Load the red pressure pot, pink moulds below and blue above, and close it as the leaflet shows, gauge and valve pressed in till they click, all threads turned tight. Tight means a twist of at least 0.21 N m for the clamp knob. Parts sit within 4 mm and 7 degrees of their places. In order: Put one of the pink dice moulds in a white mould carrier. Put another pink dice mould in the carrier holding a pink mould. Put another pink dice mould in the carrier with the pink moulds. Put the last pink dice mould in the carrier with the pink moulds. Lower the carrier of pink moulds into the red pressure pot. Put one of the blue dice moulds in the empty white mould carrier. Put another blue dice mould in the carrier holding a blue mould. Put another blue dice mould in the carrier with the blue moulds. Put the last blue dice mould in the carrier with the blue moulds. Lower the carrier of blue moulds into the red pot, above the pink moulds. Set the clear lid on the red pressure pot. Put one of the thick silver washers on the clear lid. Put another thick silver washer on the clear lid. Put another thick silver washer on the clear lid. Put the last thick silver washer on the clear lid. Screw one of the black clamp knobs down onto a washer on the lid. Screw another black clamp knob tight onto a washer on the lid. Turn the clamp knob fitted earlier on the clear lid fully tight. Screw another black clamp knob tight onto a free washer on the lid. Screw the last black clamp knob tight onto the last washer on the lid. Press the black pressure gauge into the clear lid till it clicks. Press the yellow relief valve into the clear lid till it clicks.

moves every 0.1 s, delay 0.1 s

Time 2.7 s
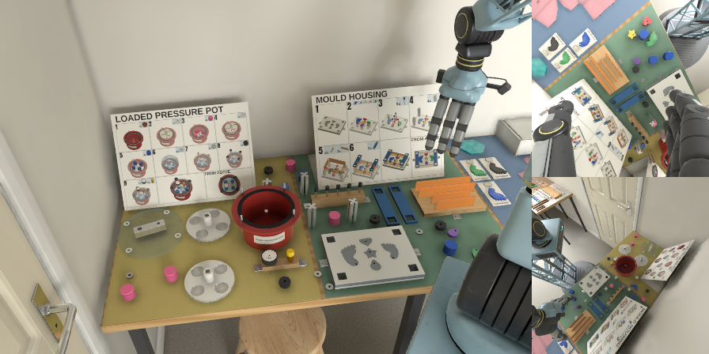C539 R612670502500600501447500415152t500408676i530590678m500590678r470590678e620536406

hold
R491500496500503500500t500503500i500497500m500497500r500497500
R478501490500507500500t500507500i500493500m500493500r500493500
R462501483500512500500t500510500i500490500m500490500r500490500
R450502478500517500500t500510499i500490499m500490499r500490499
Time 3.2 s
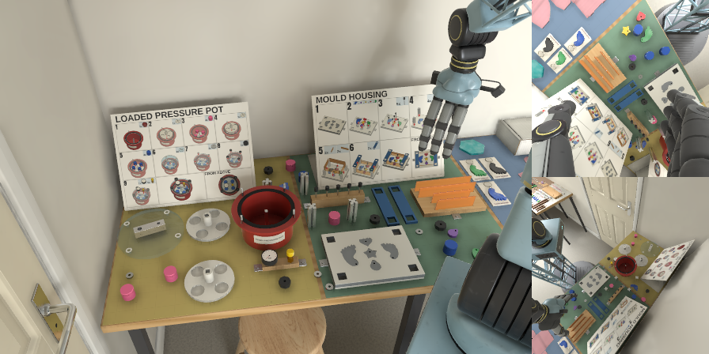C539 R603670499500600501439500421145t500414677i530583679m500583679r470583679e615533405

R443502476500520500500t500509499i500490499m500490499r500490499
R440503474499520500500t500508500i500490500m500490500r500490500
R439502474499520500500t500507500i500490500m500490500r500490500
R439503473500520500500t500507500i500489500m500489500r500489500
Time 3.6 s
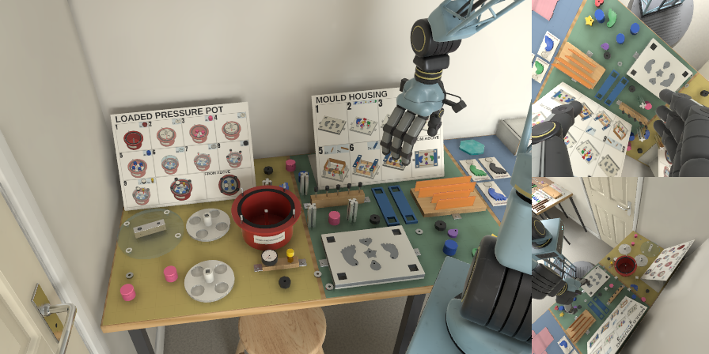C539 R578671488500600500419501442122t500424676i530570678m500570678r470570678e601529401

R439503473500520500500t500507500i500489500m500489500r500489500
R439503473500520501500t500507499i500489500m500489500r500489500
R441503475499520501500t500508499i500489500m500489500r500489500
R444502476499519501500t500509500i500488500m500488500r500488500
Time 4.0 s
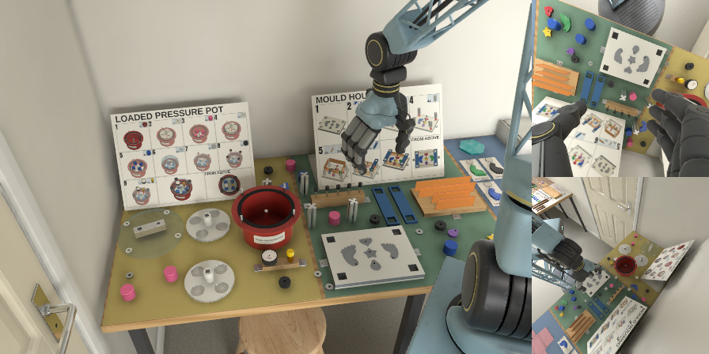C539 R556673479501600501407501464103t500432676i530558678m500558678r470558678e592527399

R453502480500516501500t500509500i500488500m500488500r500488500e486500500
R465501485500512501500t500510500i500488500m500488500r500488500
R480501491499507501500t500510500i500495500m500495500r500495500
Rt500510500i500495500m500495500r500495500
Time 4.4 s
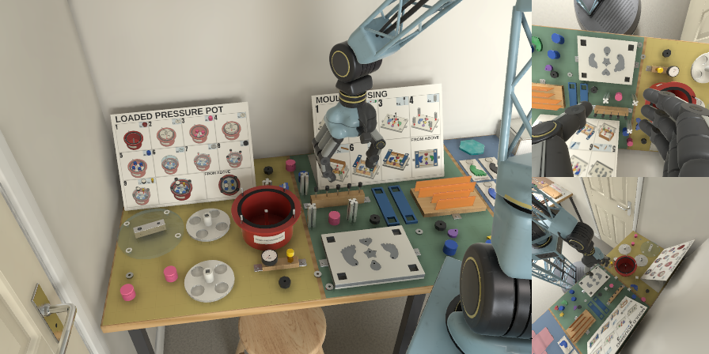C539 R538673471500600500401500485079t500442676i530544678m500544678r470544678e585527399

Rt500510500i500497500m500497500r500497500
R501500500500500500500t500511500
R500500500t500505500i500497500m500497500r500497500
Rt500518497i500489498m500489498r500489498
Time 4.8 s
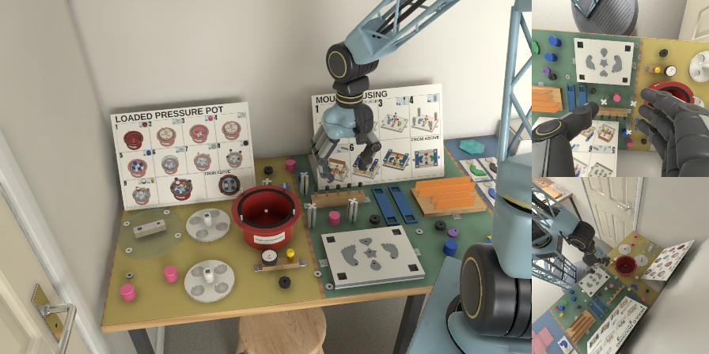C539 R537673471500600500401500486065t500453676i530541678m500541678r470541678e585527399

Rt500502500i500499500m500499500r500499500
Rt500509500i500487501m500494500r500487501
Ri500477493m500497501r500477493
Ri500477493r500477493
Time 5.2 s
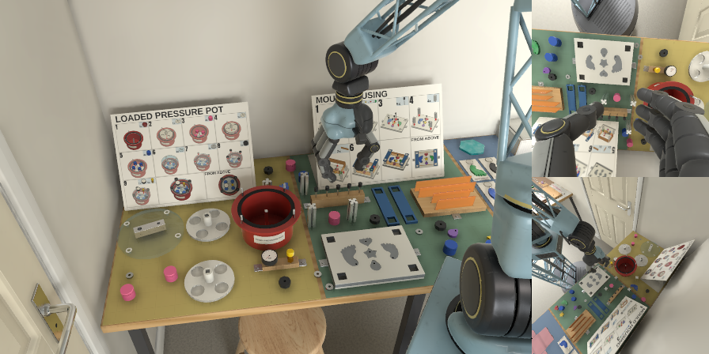C539 R537673471500600500401500486051t500461676i530532678m500535678r470532678e585527399

Ri500478491r500478491
Ri500479489r500479489
Ri500480489r500480489
Ri500481487r500481487
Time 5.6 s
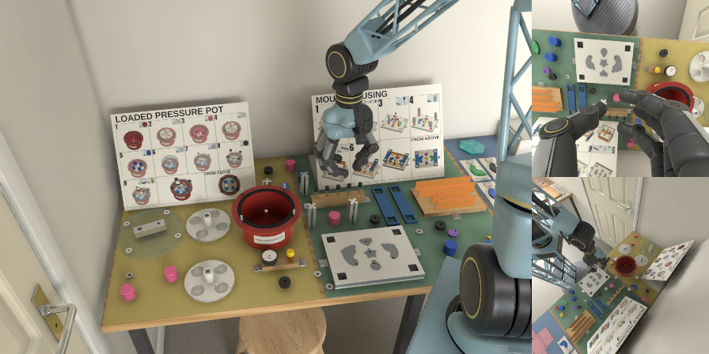C539 R537673471500600500401500486044t500465676i530499664m500532678r470499664e585527399

Ri500483486r500483486
Ri500487487r500487487
Ri500492489r500492489
Ri500495491r500496491
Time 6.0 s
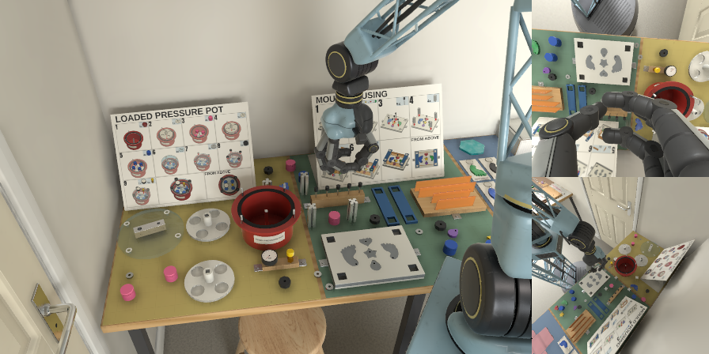C539 R537673471500600500401500486044t500465676i530483650m500532678r470483650e585527399

Ri500498495r500498495
Ri500501502
Ri500511512
Ri500516514
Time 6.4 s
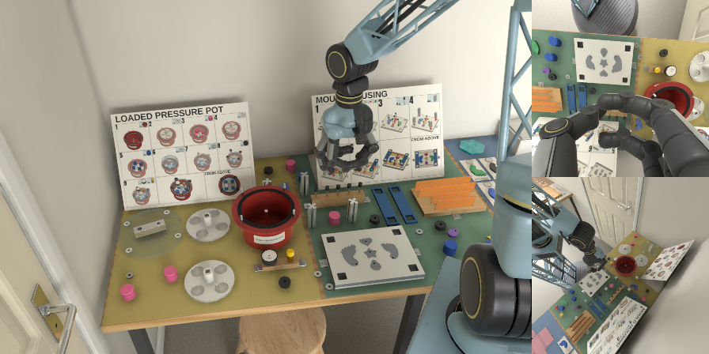C539 R537673471500600500401500486044t500465676i530481646m500532678r470480643e585527399

Ri500517514
Ri500518512
Ri500519511
Ri500520510
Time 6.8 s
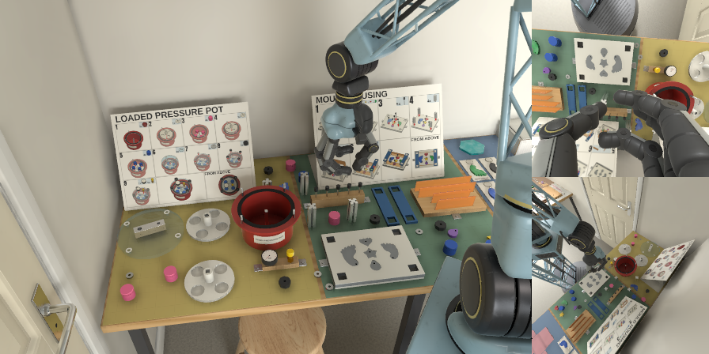C539 R537673471500600500401500486044t500465676i530502663m500532678r470480643e585527399

Ri500521509
Ri500522507
Ri500523506
Ri500523504
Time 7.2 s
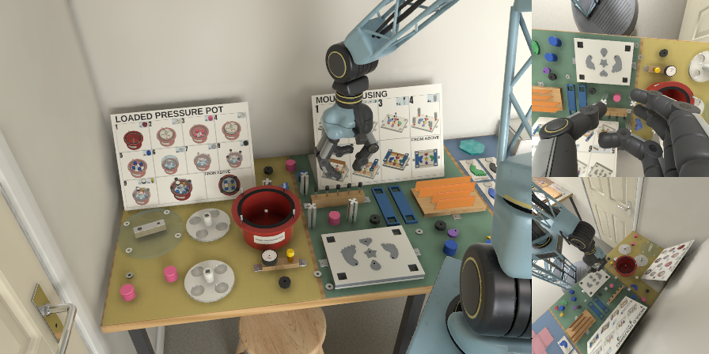C539 R537673471500600500401500486044t500465676i530527674m500532678r470480643e585527399

Ri500524503
Ri500524501
Ri500525499
R499507504501496501500i500525497
